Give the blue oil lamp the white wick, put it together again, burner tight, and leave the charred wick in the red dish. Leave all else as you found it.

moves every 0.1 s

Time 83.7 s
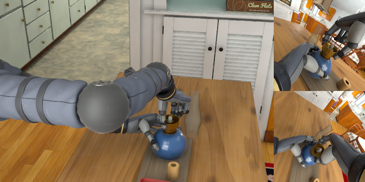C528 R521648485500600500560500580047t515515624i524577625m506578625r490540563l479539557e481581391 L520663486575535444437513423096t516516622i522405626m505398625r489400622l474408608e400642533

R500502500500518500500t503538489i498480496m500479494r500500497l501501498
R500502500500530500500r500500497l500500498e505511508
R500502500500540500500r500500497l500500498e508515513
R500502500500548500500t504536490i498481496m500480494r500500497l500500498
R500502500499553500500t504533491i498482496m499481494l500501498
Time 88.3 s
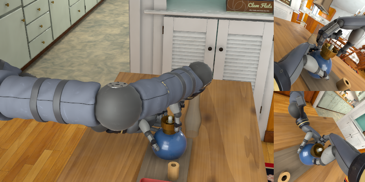C528 R521648485500600499457500590064t515507624i524585626m506586626r490541561l478540554e486588404 L520663486575534444437513423096t516516622i522405626m505398625r488400622l474407608e400642533

R500500501500445500500t500501500r500500502l500500503
R500501500500445500500l500500503e508501559
R500500500500445500500r500500502
R500499500499445500500r500500502
R500500500499445499500r500500502l501500501
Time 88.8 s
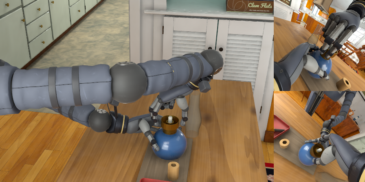C528 R520648485499600501400499501063t515508624i524585626m506586626r490541564l478539559e490590434 L520663486575534444437513423096t516516622i522405626m505398625r488400622l474407608e400642533

R501500500499445499500 Lr501504500l500502501
R501500499499445499500r500499501l500500501e494491530
R501500499499446499500r500499501
R501499499499445498500 Lr500505501
R501499500499445499500e498479498
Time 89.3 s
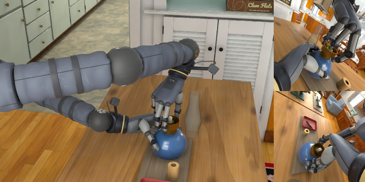C528 R521648485500600501438500421063t515508624i524585626m506586626r490540566l478539560e488585447 L520663486575534444437513423096t516516622i522405626m505398625r489400621l473407608e400642533

R501499499499446499500
R501500500499446500500
R501500500500446500500
R500500500500446500500
R500500499500446500500
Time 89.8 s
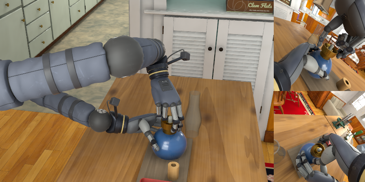C528 R521648485500600500544500410063t515508624i524585626m506586626r490540566l478539560e488575437 L520663486575534444437513423096t516516622i522405626m505398625r488400621l473407608e400642533

R500500500500446500500
R500500500500446500500
R499500500500446500500
R499501500500446501500e496511448
R500500500500446501500
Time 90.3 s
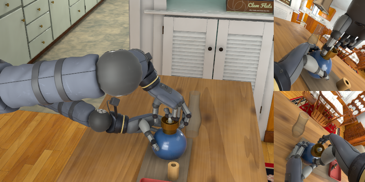C528 R521648485499600499600501490063t515508624i524585626m506586626r490540566l478539560e487574414 L520663486575534444437513423096t516516622i522405626m505398625r488400621l473407608e400642533

R501500499500447500500
R500500500501448500500
R500501500501452500500
R502500499501459500500
R502500499500463500500
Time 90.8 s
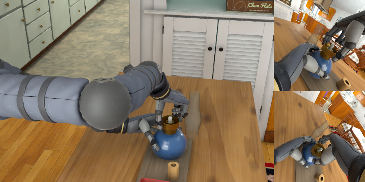C528 R520648485500600499571500571063t515508624i524585626m506586626r490540566l478539560e481580393 L520663486575534444437513423096t516516622i522405626m505398625r488400621l473407608e400642533

R502500500500473500500 Ll502502501
R501500500501488500500
R501500500
Ll501503501
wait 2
Rt500505500i500495500m500495500
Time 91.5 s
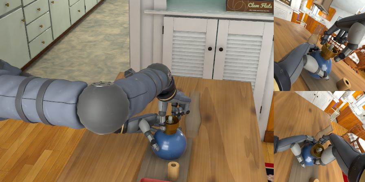C528 R521648485500600500557500582063t515508624i524585626m506586626r490540566l478539560e481581391 L520663486575535444437513423096t516516622i522406626m505399625r488400621l473408608e400642533

Rt500512500i500488500m500488500
Rt500512500i500488500m500488500
Rt500502500i500499500m500499499
R500500500500501500500t501516498i499495499m500495498r500500498l501500498
R500500500500502500500t502530493i498488497m500488495r500500497
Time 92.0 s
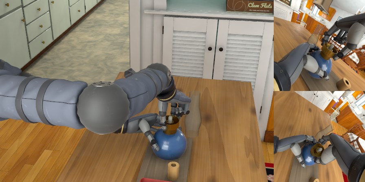C528 R521648485500600500558500581049t515514625i524578626m506579625r490540565l479539559e481581391 L520663486575535444437513423096t516516622i522406626m505399625r488400621l473408608e400642533

R500501500500507500500t503536490i498484497m500484495r500500497l501500497
R500501501500514500500i498484497r500500497
R500501501499526501500t504537489i498480496m500481495r500500497l501500497e504502508
R500501501500537500500r500500497
R500501501500544500500r500500497l500500498
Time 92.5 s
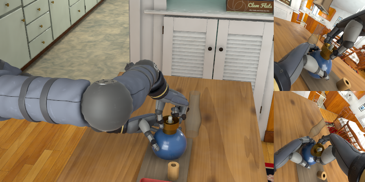C528 R521648485500600500588500548047t514516624i525578625m506578625r490540560l480539555e482582394 L520663486575535444437513423096t516516622i522406626m505399625r488400621l473408608e400642533

R500501501500550500500t504536489r500500497l500500498
R501501501499555500500t504535490i497481496l500500498
R501501501499556500500t504533491i497482497m499482495r500501498l500501498
R500501501499552500500t504533491i497483497m499483496
R500500500499542500500t504532492i498484497m500484496l500501499
